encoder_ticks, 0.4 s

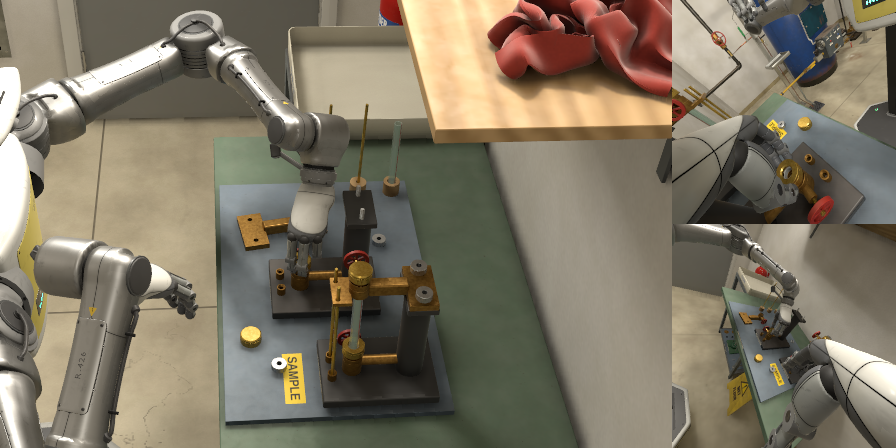R joints 44 89 15 131 -63 93 -153, 313 -261 297, 0 0 -100, 79 61 0, 104, tips 9 -10 133, 25 112 135, 7 113 135, -11 113 131. L joints 86 52 -70 104 121 -63 -44, 584 47 100, 1 0 -100, 29 96 0, 30, tips 15 -26 134, 26 -73 136, 6 -73 135, -11 -47 60. Torso joints 627. Base. Camera 385 -1308 1472, 14 72 -68, 99 -14 5
2544,3060,2215,3544,1330,3107,310,104,9,-10,133,25,112,135,7,113,135,-11,113,131,3025,2645,1248,3228,3426,1336,1550,30,15,-26,134,26,-73,136,6,-73,135,-11,-47,60,627,0,0,2048

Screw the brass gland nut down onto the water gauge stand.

2544,3060,2215,3544,1330,3107,310,104,9,-10,133,25,112,135,7,113,135,-11,113,131,3026,2643,1248,3225,3428,1332,1554,37,14,-22,134,26,-78,136,6,-77,135,-11,-47,60,627,0,0,2048
